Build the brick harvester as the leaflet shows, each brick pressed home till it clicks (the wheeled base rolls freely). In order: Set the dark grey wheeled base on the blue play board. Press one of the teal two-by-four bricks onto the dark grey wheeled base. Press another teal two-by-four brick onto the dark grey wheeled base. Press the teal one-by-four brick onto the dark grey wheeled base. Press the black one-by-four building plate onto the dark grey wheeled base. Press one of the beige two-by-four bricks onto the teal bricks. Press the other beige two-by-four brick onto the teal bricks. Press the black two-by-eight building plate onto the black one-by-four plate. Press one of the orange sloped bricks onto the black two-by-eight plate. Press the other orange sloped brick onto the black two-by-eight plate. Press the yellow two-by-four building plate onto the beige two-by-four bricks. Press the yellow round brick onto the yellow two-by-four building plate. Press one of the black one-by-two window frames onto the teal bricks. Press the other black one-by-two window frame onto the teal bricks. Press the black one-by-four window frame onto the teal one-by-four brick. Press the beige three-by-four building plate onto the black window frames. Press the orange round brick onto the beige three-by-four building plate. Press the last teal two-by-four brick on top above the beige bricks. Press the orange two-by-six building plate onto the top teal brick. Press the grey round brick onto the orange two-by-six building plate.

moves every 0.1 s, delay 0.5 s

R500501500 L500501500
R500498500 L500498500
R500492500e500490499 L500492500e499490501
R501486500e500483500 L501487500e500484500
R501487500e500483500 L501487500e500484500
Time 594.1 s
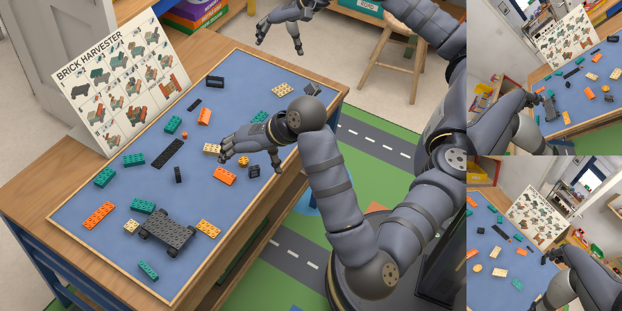C549 R528693511500600500409500542096t515488623i521606624m504606625r487607622l472604602e600676558 L509699416500600500591500458096t515512623i521394624m504394625r487393622l472396602e561700349

R501494500 L501493500e499491501
Le499497501
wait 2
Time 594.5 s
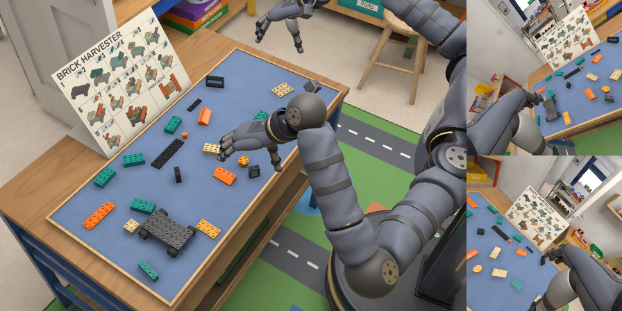C549 R528691511500600500409500542096t515488623i521606624m504606625r487607622l472604602e600675557 L508696416500600500591500458096t515512623i521394624m504394625r487393622l472396602e560698349

hold
hold
B500500503
B500500512
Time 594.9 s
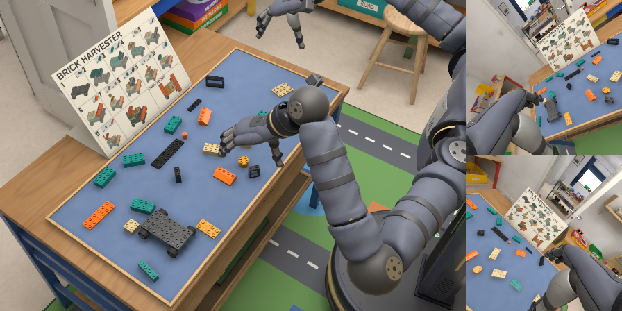C549 R528688511500600500409500542096t515488623i521606624m504606625r487607622l472604602e600671558 L509693416500600500591500458096t515512623i521394624m504394625r487393622l472396602e561694349

B500500523
B500500534
L500501498 B500500543
R500501499 L500501498 B500500552
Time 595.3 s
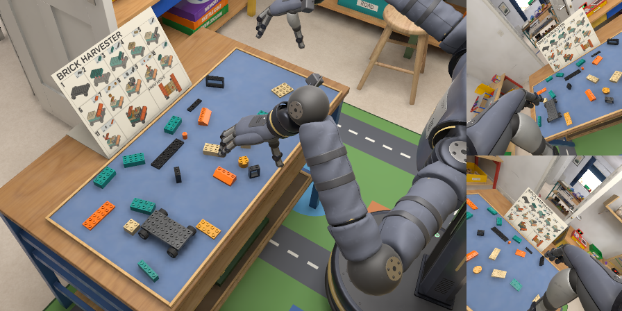C549 R528688511500600500409500542096t515488623i521606624m504606625r487607622l472604602e600671558 L509693416500600500591500458096t515512623i521394624m504394625r487393622l472396602e561694349

R500501499 B500500559
L501501499 B500500566
B500500571
R500500499 B500500575
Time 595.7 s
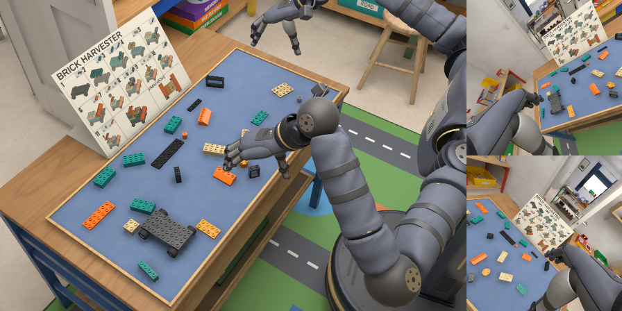C549 R524688501500600500406500535096t515488623i521606624m504606625r487607622l472604602e594671554 L512693404500600500594500465096t515512623i521394624m504394625r487393622l472396602e567694343

B500500577
B500500578
R501501500 B500500577
B500500575
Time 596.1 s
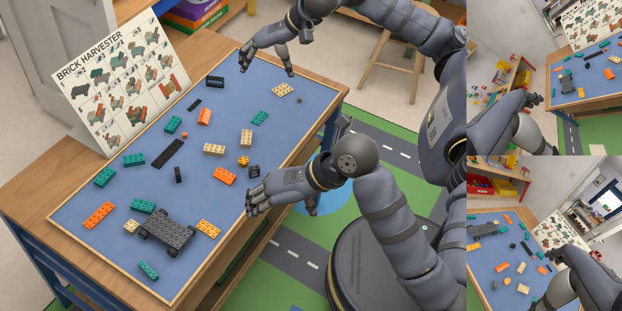C549 R518688475500600500401500516096t515488623i521606624m504606625r487607622l472604602e577671541 L524693378500600500599500484096t515512623i521394624m504394625r487393622l472396602e589694329

B500500572
B500500567
R500501501 B500500561
B500500553
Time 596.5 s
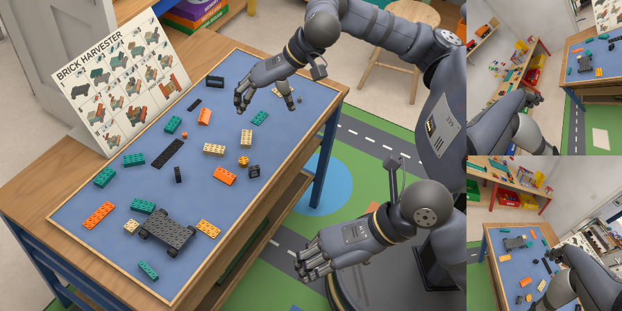C549 R516688442500600500400500493096t515488623i521606624m504606625r487607622l472604602e559670520 L546693349500600500600500507096t515512623i521394624m504394625r487393622l472396602e620694317

B500500545
R500501502 L499501501 B500500535
R499501502 B500500525
B500500515
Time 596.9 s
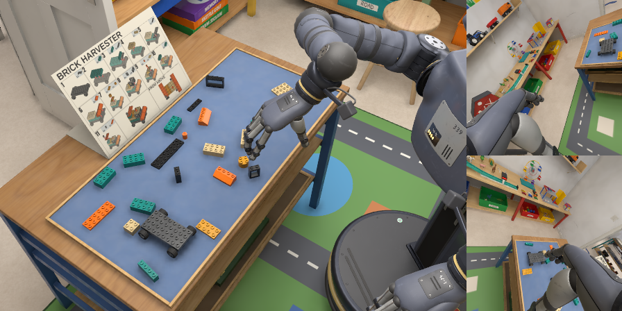C549 R523688412500600500404500471096t515488623i521606624m504606625r487607622l472604602e546670497 L571693328500600500596500529096t515512623i521394624m504394625r487393622l472396602e651694313

R499501502 L498501502 B501500505
B508500500
L499501501 B520500499
B532500500
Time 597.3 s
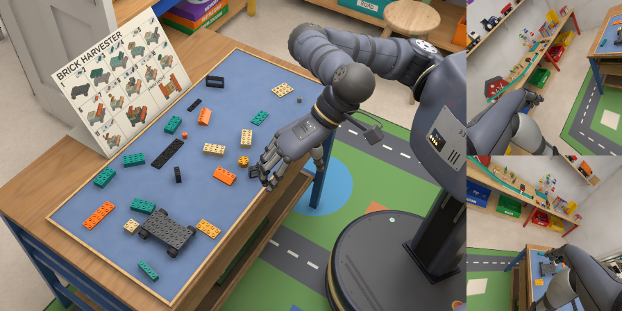C549 R529688395500600500409500459096t515488623i521606624m504606625r487607622l472604602e541670481 L588693318500600500591500541096t515512623i521394624m504394625r487393622l472396602e672694314

B543500500
B552500500
B558500500
B561500500
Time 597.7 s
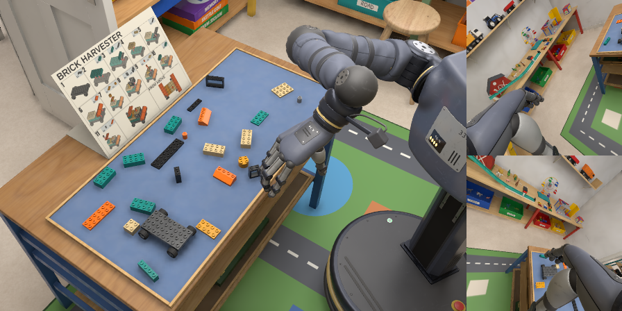C549 R529687393500600500409500458096t515488623i521606624m504606625r487607622l472604602e539670478 L589693317500600500591500542096t515512623i521394624m504394625r487393622l472396602e674694313

B562500501
B561500501
B558500501
B552500500
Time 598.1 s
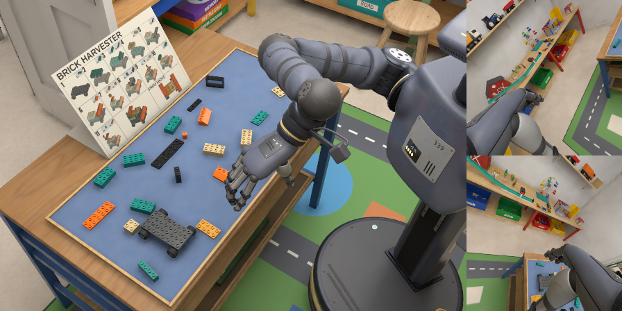C549 R510688384500600500409500458096t515488623i521606624m504606625r487607622l472604602e523670470 L570693308500600500591500542096t515512623i521394624m504394625r487393622l472396602e658694306

B543500500
B532500500
B521500500
B509500500
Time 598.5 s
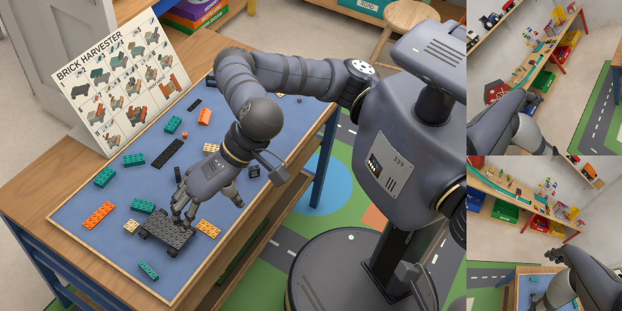C549 R485688372500600500410500457096t515488623i521606624m504606625r487607622l472604602e498670458 L545693296500600500591500542096t515512623i521394624m504394625r487393622l472396602e633694294

B501500495
B499500484
B500500470
R497502502 L497501501 B500500459
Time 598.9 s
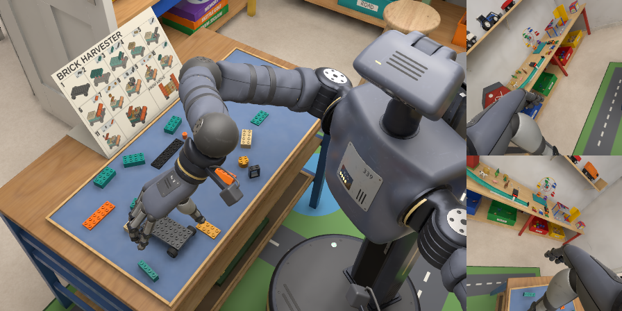C549 R468688364500600500410501457096t515488623i521606624m504606625r487607622l472604602e481670450 L529694288500600500591499542096t515512623i521394624m504394625r487393622l472396602e615694286

L496502501 B500500449
B500500440
B500500433
R500501502 L500500501 B500500429
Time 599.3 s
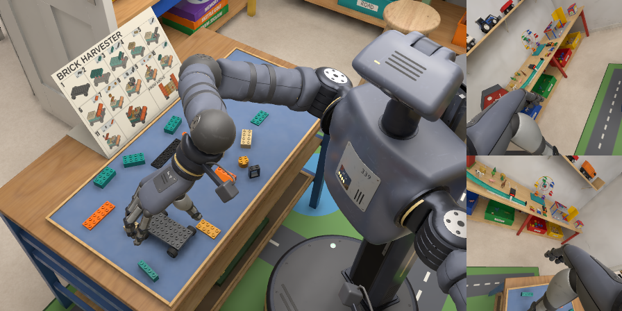C549 R467687368500600500408500460096t515488623i521606624m504606625r487607622l472604602e479670451 L525693290500600500592500540096t515512623i521394624m504394625r487393622l472396602e611694285

B500500426
B500500425
L501501501 B500500426
B500500430
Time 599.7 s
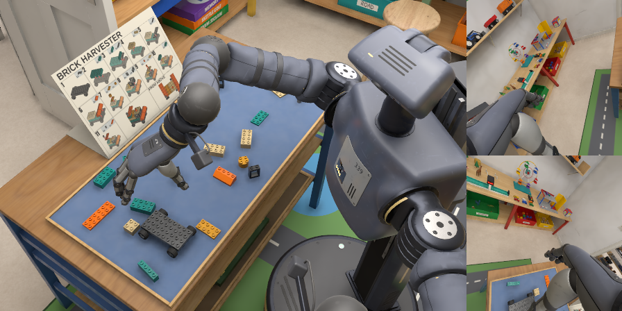C549 R458688390500600500403500476096t515488623i521606624m504606625r487607622l472604602e484670469 L502693304500600500597500524096t515512623i521394624m504394625r487393622l472396602e589694284

B500500435
B500500442
B500500451
R501501499 B500500462
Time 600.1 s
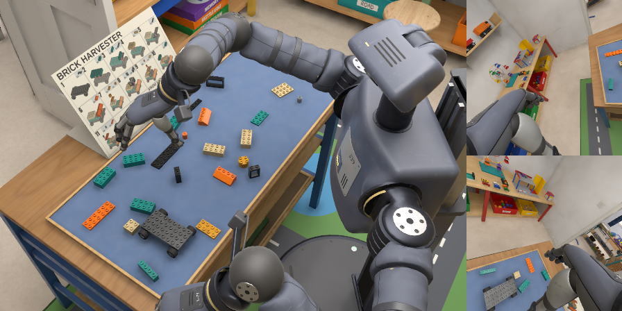C549 R454688422500600500400500499096t515488623i521606624m504606625r487607622l472604602e497671492 L477693328500600500600500501096t515512623i521394624m504394625r487393622l472396602e557694288

R501500498 L501501498 B500500473
B500500485
R500501498 L501501498
hold
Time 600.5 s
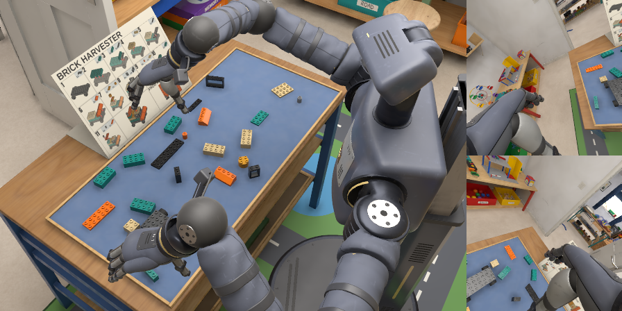C549 R456688449500600500402500518096t515488623i521606624m504606625r487607622l472604602e512671510 L461693352500600500598500482096t515512623i521394624m504394625r487393622l472396602e530694299

hold
R500501500
hold
L500501500
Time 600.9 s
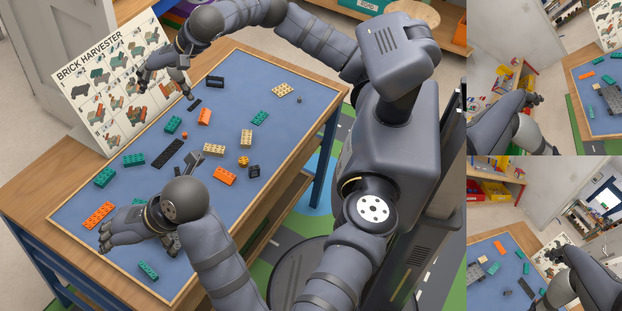C549 R458688459500600500403500525096t515488623i521606624m504606625r487607622l472604602e520670517 L456693361500600500597500475096t515512623i521394624m504394625r487393622l472396602e519694305

hold
hold
hold
hold
Li501500500r500507501l500501501
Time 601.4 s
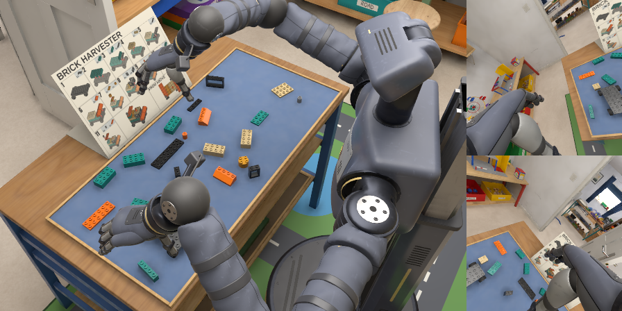C549 R458688458500600500403500525096t515488623i521606624m504606625r487607622l472604602e520670517 L456693361500600500597500475096t515512623i521394624m504394625r487393622l472396602e519694304

Li502500500m501500500r500533498l502518507
Li502500500m502500500r502561474l505549500
Lr502555453l507563474
Lr504531452l505544454
Lr502506471l503515461
Lr500501491l501500482
Lr500500494l501500493
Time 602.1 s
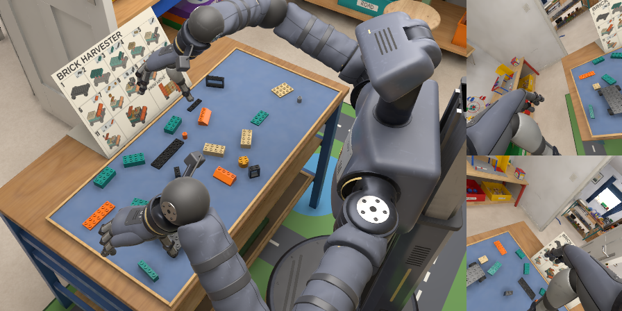C549 R458688458500600500403500525096t515488623i521606624m504606625r487607622l472604602e520670517 L456693361500600500597500475096t515512623i522395624m505394625r487415622l473406607e520694304

Ll501500496
R500503498499500500500 Lr500500498l500500498
R500505495497500499500 Lr500500499l500500499
R500508492494500497500e501499500
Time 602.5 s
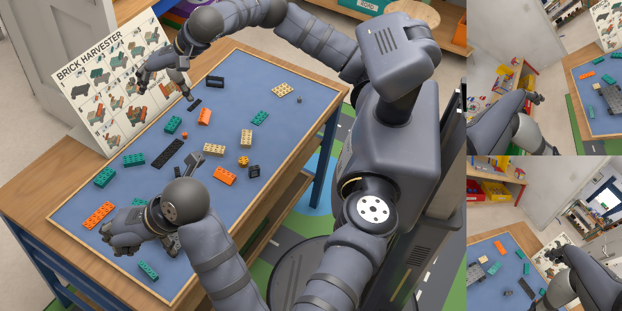C549 R458688458500600500403500525096t515488623i521606624m504606625r487607622l472604602e520670517 L456693361500600500597500475096t515512623i523394624m506394625r490460570l478461565e520694304

R500510488491499496500e502497501
R501512485489500496500e501499501
R502514482487501495500e500501501
R502516478484501493500e500501501
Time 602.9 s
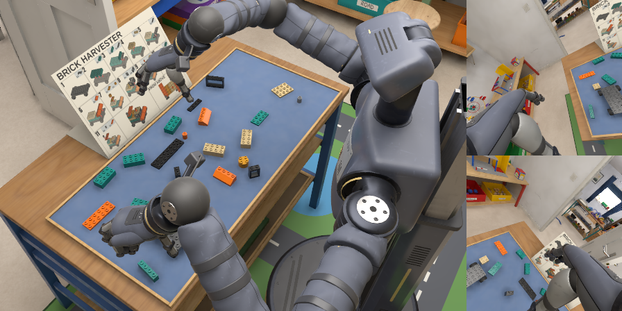C549 R458688457500600499403501525096t515488623i521606624m504606625r487607622l472604602e520671517 L456693361500600500597500475096t515512623i523394624m506394625r490460566l479461560e519694304

R502516475481502491500e501500502
R503515473478504490500e500502502
R504513472475507488500e500503503
R504510471473509486500e500503503
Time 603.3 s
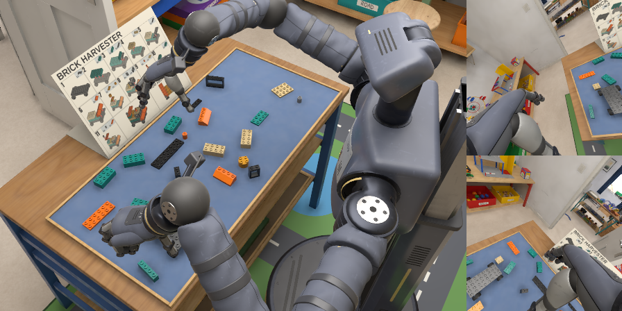C549 R459693451507599485403510524096t515488623i521606624m504606625r487607622l472604602e520671517 L456693361500600500597500475096t515512623i523394624m506394625r490460566l479461560e519694304

R502506470471511484500e500502502
R498502472469514481500e500503502
R493498475468518479500e500504503
R488495479467521477500e500504503
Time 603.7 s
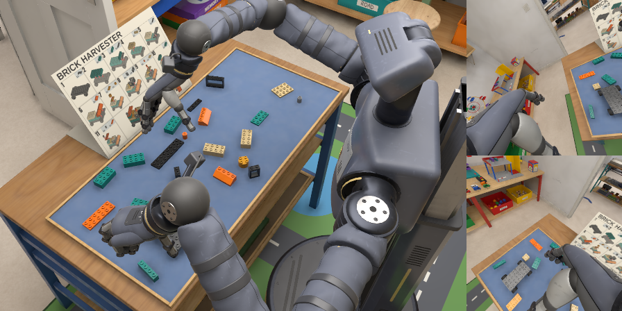C549 R460699438519588455407531522096t515488623i521606624m504606625r487607622l472604602e520672518 L456693361500600500597500475096t515512623i523394624m506394625r490460566l479461560e519694304

R481491486466523475500e501504504
R473490494465526474500e501505505
R464491503465530472500e501505505
R457493513465532470500e501504504
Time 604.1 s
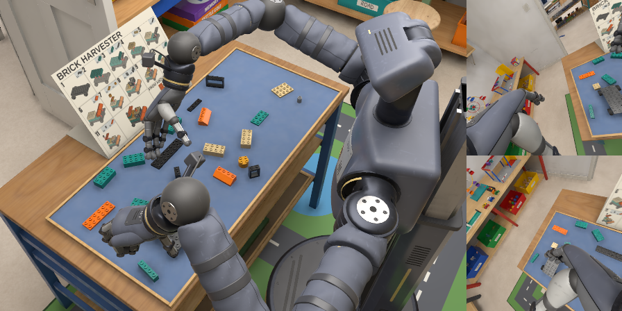C549 R460699424525552418424563517096t515488623i521606624m504606625r487607622l472604602e520674519 L456693361500600500597500475096t515512623i523394624m506394625r490460566l479461560e519694304

R456486517463532468500e500502501
R458478517460530466500e499501498
R459478520458528465500e498500496
R460485525458527464500
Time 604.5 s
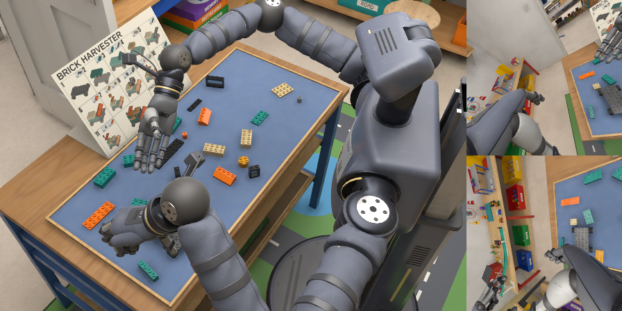C549 R449693418499497400459591498096t515488623i521606624m504606625r487607622l472604602e520676521 L456693361500600500597500475096t515512623i523394624m506394625r490460566l479461560e519694304

R461494531458527464500
R464503535458527464500
R469511536458526465500
R475518534459525466500
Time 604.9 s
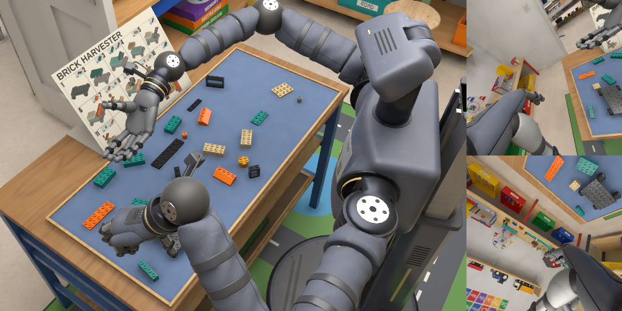C549 R428683426443460428496588453096t515488623i521606624m504606625r487607622l472604602e520678521 L456693361500600500597500475096t515512623i523394624m506394625r490460566l479461560e519694304

R481525532460524467500e498500496
R487529530461524468500
R492534528463524470500
R496536528466524472500
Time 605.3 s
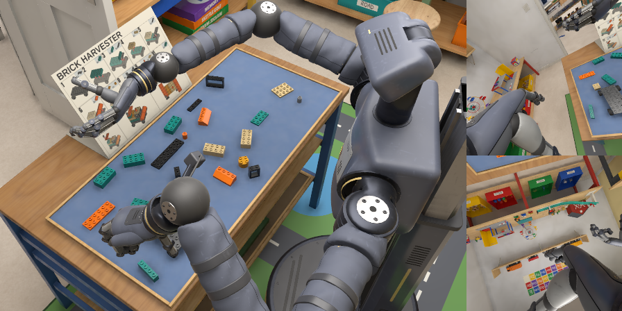C549 R409682442404475485504540409096t515488623i521606624m504606625r487607622l472604602e518679519 L456693361500600500597500475096t515512623i523394624m506394625r490460566l479461560e519694304

R501540528469524472500
R506546531472524472500
R511551531475523473500
R515550527479520474500
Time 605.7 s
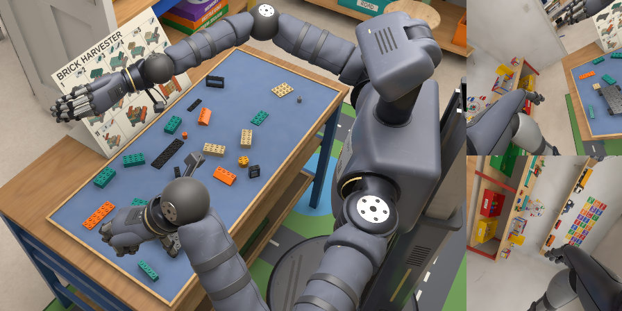C549 R401696458407528521474485405096t515488623i521606624m504606625r487607622l472604602e517680517 L456693361500600500597500475096t515512623i523394624m506394625r490460566l479461560e520694304

R519545521481517475500
R521539514484515477500
R520533510486513480500
R518527507488510483500
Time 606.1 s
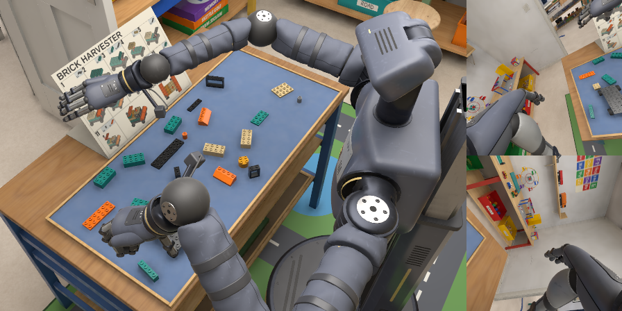C549 R404716471439575527432468435096t515488623i521606624m504606625r487607622l472604602e516685518 L456693361500600500597500475096t515512623i523394624m506394625r490460566l479461560e520694304

R516521505491508486500
R513515502493506489500
R510511501495504492500
R505507500
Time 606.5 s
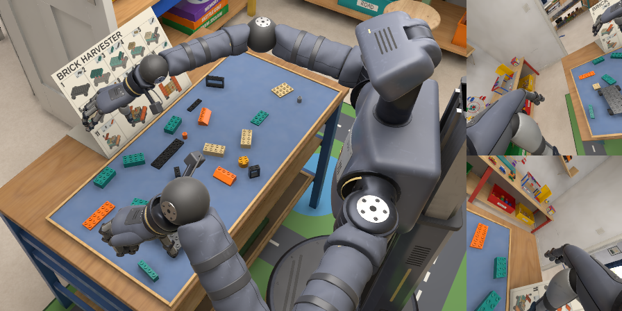C549 R414736479477596513409483463096t515488623i521606624m504606625r487607622l472604602e517692521 L456693361500600500597500475096t515512623i523394624m506394625r490460566l479461560e520694304

R502503500499501499500
hold
R500500501
hold
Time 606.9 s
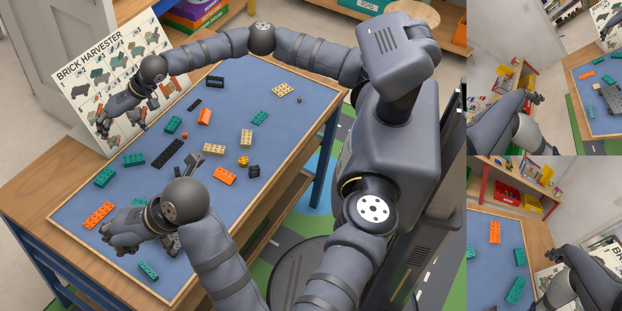C549 R421745480498600501403498475096t515488623i521606624m504606625r487607622l472604602e517696522 L456693361500600500597500475096t515512623i523394624m506394625r490460566l479461560e520694304

hold
Ri499500500m500493500r500499500
Ri497500500m500467494r500480501l501492504
Ri495500500m501444473r501448487l503463506
Ri495500500m502449457r502437457l507439486
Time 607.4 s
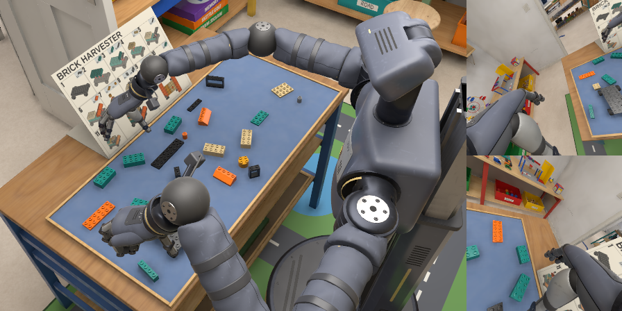C549 R422745480500600500403500476096t515488623i521606624m504606625r487607622l472604602e517697522 L456693361500600500597500475096t515512623i523394624m506394625r490460566l479461560e520694304

Rm501472460r502458447l506446460
Rr502485460l505473455
Rm501497492r501499487l501496473
Rm501499495r500500498l500500491
Rr500500498
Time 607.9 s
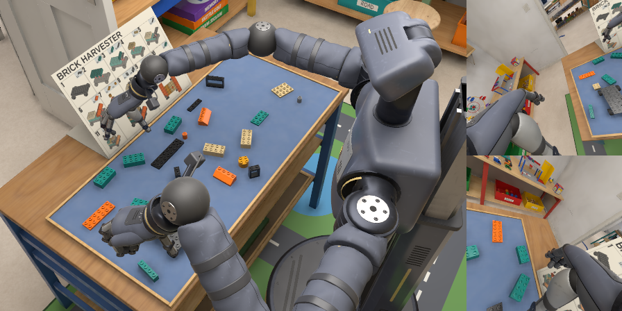C549 R422745481500600500403500476086t515488623i518605624m505572618r488583622l473592608e517697522 L456693361500600500597500475096t515512623i523394624m506394625r490460566l479461560e520694304

Rr500500498l500500498
Rr500500498
Rt500502501i500494502r500500498l500501497 Lt500498501i501504501m500502500
R500505500t500511502i500484502 L500507506500506500500t500490501i501508501m500511500
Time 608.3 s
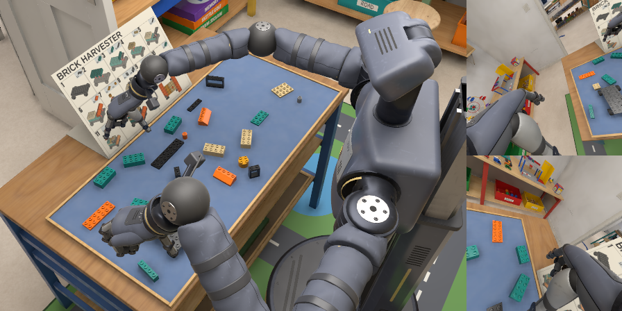C549 R422745480500600500403500476072t515488623i515605624m506544578r490540569l479539565e517697522 L456693361500600500597500475096t515512623i523394624m506394625r490460566l479461560e520694304

R500511499501499499500t500512501i500484501 L500515514500514500500t500489501
R500522500t500513501i500489500 L499526524500524500500t500493500i500505500m500505500
R500532500500500500500i500491499 L498535533500533500500t500498500m500501500
R500531500i500488500 L497541539500539500500i500502500m500501500
R500523500t500503498 L497543542500542500500
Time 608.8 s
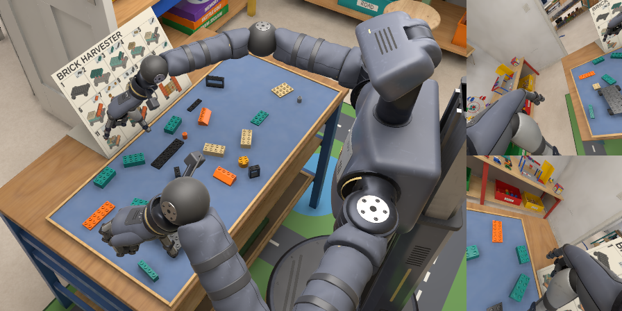C549 R422745480500600500403500476071t515488623i515604624m507543575r490540567l479539561e517697522 L456693361500600500597500475096t515512623i523395625m506394625r490460566l479461560e520694304

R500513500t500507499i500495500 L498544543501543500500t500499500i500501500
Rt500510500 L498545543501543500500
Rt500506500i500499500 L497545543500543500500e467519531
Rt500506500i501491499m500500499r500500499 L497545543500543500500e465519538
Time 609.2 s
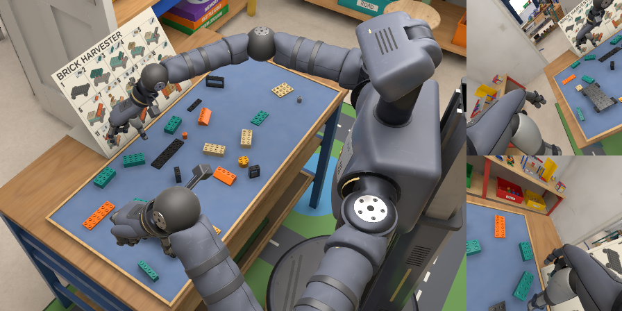C549 R422754480500600500403501476047t515503626i515587625m507543575r490540566l479539560e517702522 L456703371500600500582500443083t515502624i524404625m506403625r490460566l479461560e519697305

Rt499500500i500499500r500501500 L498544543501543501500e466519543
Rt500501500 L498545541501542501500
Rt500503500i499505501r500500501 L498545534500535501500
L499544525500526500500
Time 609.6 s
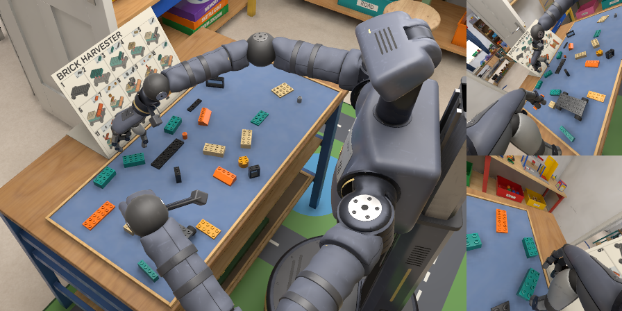C549 R422760480500600500403500476035t515510624i515577625m507543575r490540566l479539560e517705521 L454722390500600500531500405081t515501624i524405625m506404625r490460566l479461560e509705312

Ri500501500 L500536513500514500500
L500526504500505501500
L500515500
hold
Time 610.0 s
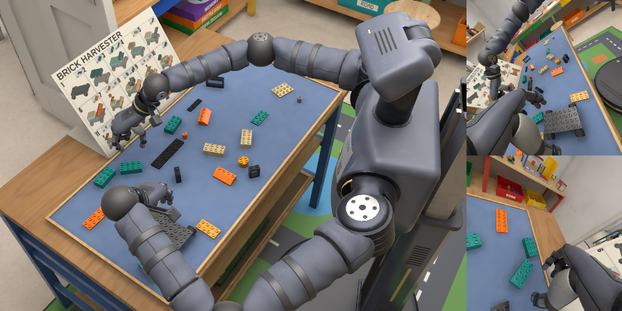C549 R422760480500600500403500476030t515513625i515574625m507543574r490540566l479539559e517705521 L453742408500600500467500406081t515501624i524405625m506404625r490460566l479461560e494714331

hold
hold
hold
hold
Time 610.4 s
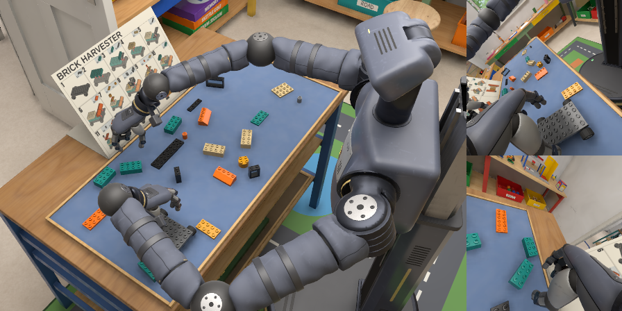C549 R422760480500600500403500476028t515517625i515577626m507543574r490540566l479539559e517705521 L453758416501600500444500417081t515501624i524405625m506404625r490460566l479461560e490720342

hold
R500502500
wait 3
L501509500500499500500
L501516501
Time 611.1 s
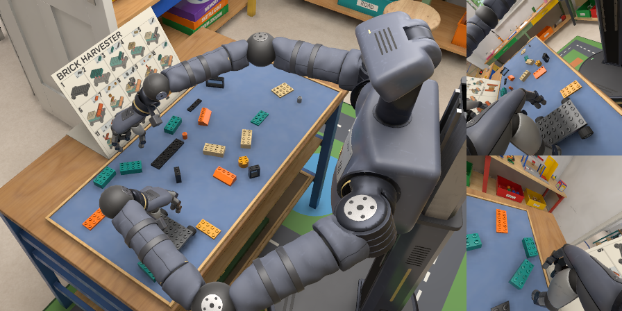C549 R422760480500600500403500476028t515517625i515577625m507543574r490540566l479539559e517705521 L453759415500600500444500417081t515501624i524405625m506404625r490460566l479461560e490721342

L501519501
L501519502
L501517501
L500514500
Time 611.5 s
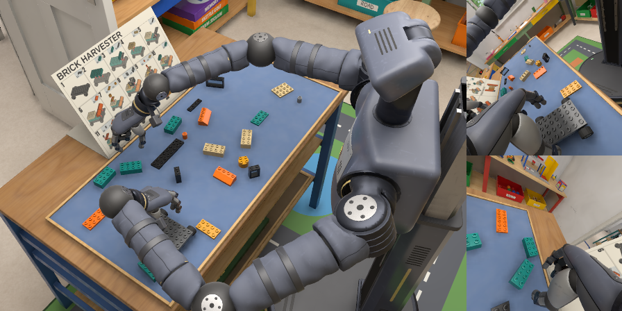C549 R422760480500600500403500476028t515517625i515577625m507543574r490540566l479539559e517705521 L453759416500600500444500417081t515501624i524405625m506404625r490460566l479461560e490721342

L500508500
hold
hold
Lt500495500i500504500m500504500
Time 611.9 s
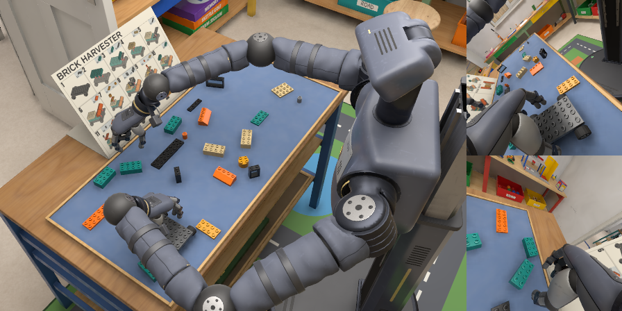C549 R422760480500600500403500476028t515517625i515577625m507543574r490540566l479539559e517705521 L453767416500600500445500417081t515501624i524405625m506404625r490460566l479461560e491724342

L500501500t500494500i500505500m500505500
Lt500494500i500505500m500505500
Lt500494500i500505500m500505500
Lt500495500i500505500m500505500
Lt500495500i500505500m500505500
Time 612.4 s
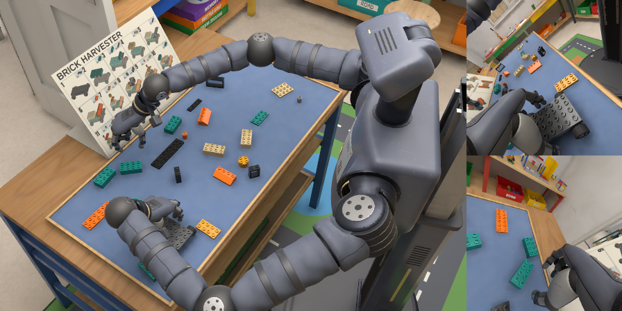C549 R422760480500600500403500476028t515517625i515577625m507543574r490540566l479539559e517705521 L453770416500600500445500417081t515501624i524405625m506405625r490460566l479461560e491726342

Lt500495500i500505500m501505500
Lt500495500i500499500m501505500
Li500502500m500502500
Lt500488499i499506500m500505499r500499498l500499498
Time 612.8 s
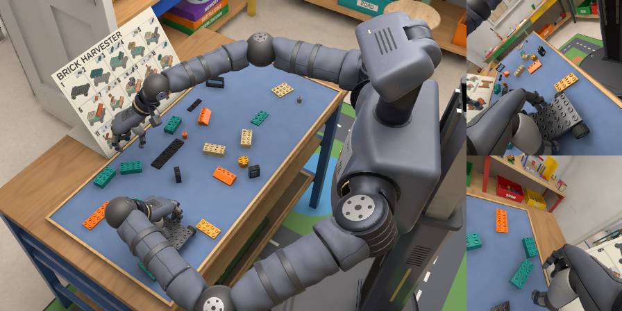C549 R422760480500600500403500476028t515517625i515577625m507543574r490540566l479539559e517705521 L453770416500600500445500417067t515493624i524412625m506411625r490460566l479461560e491726342

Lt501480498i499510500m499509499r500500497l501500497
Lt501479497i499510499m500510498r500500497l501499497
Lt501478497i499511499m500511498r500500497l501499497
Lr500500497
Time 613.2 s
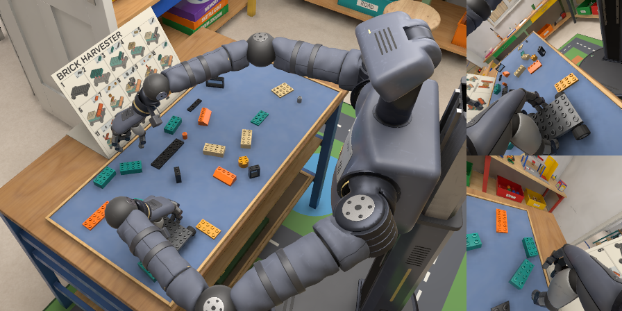C549 R422760480500600500403500476028t515517625i515577625m507543574r490540566l479539559e517705521 L453770416500600500445500417061t515491624i524414625m507415626r490460566l479461560e491726342

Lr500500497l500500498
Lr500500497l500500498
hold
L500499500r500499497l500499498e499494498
